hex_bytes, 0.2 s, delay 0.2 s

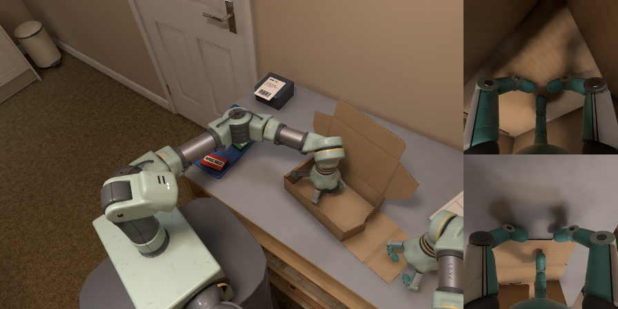R 349 972 300, -15 99 0, -96 -15 -23, 44, tips 0 -30 133, 26 15 132, -26 15 133. L 168 981 557, 1 100 0, -45 0 89, 21, tips 0 20 127, 16 -8 127, -16 -8 127. Base. Camera 978, -11 79 60, 99 14 0

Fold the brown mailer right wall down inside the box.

7C981B7E182F7C07EBB05800800800800800800800800800800800800800800800C37800800800800800800800800800800800800
